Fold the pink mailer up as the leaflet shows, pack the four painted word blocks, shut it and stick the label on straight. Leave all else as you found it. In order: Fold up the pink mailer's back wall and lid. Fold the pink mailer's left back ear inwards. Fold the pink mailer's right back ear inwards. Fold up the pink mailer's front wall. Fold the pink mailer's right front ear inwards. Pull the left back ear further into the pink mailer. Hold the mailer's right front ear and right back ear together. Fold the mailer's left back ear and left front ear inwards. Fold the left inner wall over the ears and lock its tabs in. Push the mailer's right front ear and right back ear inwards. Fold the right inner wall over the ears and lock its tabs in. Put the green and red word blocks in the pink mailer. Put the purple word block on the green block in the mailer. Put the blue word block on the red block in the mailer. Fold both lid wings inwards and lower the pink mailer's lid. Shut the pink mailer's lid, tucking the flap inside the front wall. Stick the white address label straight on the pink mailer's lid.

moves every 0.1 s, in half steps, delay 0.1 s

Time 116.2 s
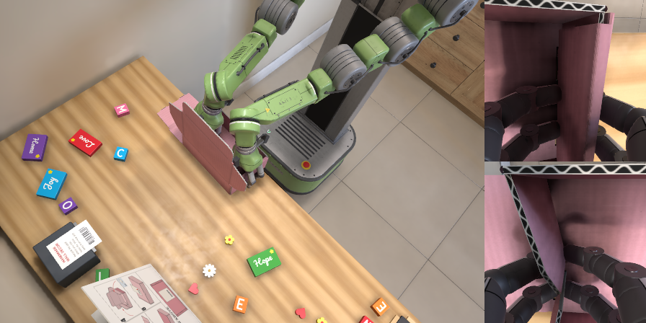C563 R503786415487599499569508428000t518492646i518505645m482502644r482488646e552715480 L539785378516597481567475430002t519509645i518490640m482490640r482509644e593708427

Rt501516492i500478488m500483490r500522489 L505542506506498501500t500483491i500511496m500517493r500477488
Rt501522488i500470480m500475483r500530482 L506534503511498505500t500494497i500504499m500506498r500491497
R502510496502498498500t500523487i500469479m500473482r500531481 L506526501513498507500t500501500i500499500m500500501r500500501
R502510498504498496500r500531481 L508516501513498507500t500501500m500498501r500501500
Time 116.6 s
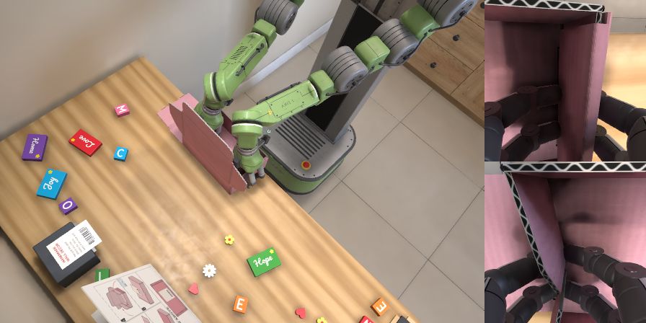C563 R503786415488599499570508429000t518492646i518505645m482502643r482489645e552715479 L539786378513598486567481429004t519511646i518491639m482491640r482511645e595709426

R502510498505500493500 L508500499511500509500t500501500i500497501m500497501r500500499
R504508502505500493500 L506486499509500509500t500501500i500497501m500497501r500500499
L504486500505500506500t500502499m500497500r500501499
Li500498500
